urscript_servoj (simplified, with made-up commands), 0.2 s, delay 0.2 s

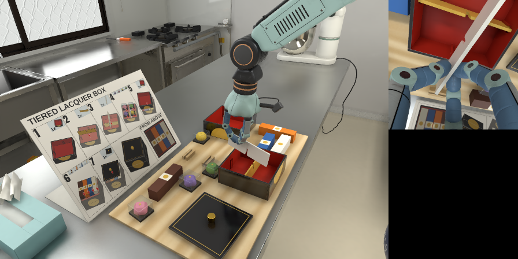R joints 11 13 105 3 47 -78, 448 -91 131, 7 -2 -100, 42 91 2, 1, tips 0 -11 146, 6 4 145, -6 4 146. Torso joints 193. Base. Camera 317 577 553, 32 -80 -50, -94 -35 -4
servoj([0.1974, 0.2222, 1.8403, 0.0453, 0.8244, -1.3552])
rq_move(254)
set_thumb([0.000, -0.011, 0.146])
set_index([0.006, 0.004, 0.145])
set_middle([-0.006, 0.004, 0.146])
set_torso([0.193])
set_base([0.000, 0.000, 0.0000])

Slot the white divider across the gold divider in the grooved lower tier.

servoj([0.1836, 0.1863, 1.9043, 0.0416, 0.7914, -1.5623])
rq_move(255)
set_thumb([0.000, 0.000, 0.141])
set_index([-0.006, -0.004, 0.138])
set_middle([0.006, -0.004, 0.138])
